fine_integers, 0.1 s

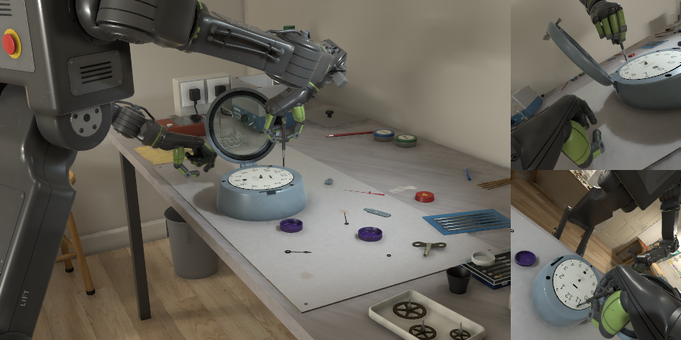R 493 -164 129, -4 11 -99, -84 53 9, 0, tips 17 35 107, 19 53 108, 7 44 64, -10 42 58, -22 41 52. L 449 46 25, 16 -34 -93, -83 47 -31, 3, tips 17 -34 107, 18 -60 107, 6 -43 74, -10 -40 66, -21 -39 59. Base. Camera -638 -989 554, 74 59 -33, 61 -79 -4
49348,-16386,12899,-14964,27302,1839,0,1745,3495,10651,1894,5279,10796,679,4441,6446,-1023,4231,5750,-2166,4075,5215,44938,4612,2524,14901,-26659,5912,265,1744,-3387,10662,1830,-5969,10739,610,-4337,7416,-1002,-4020,6618,-2142,-3928,5942,0,0,0

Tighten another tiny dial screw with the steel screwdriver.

48260,-17611,12991,-11442,28685,1762,9,1867,3909,10450,1936,4950,10597,678,4440,6560,-995,4233,5705,-2115,4064,5235,44899,4551,2548,14908,-26678,5888,289,1731,-3370,10672,1816,-5985,10745,597,-4328,7343,-1005,-4022,6624,-2110,-3931,5949,5,2,-1
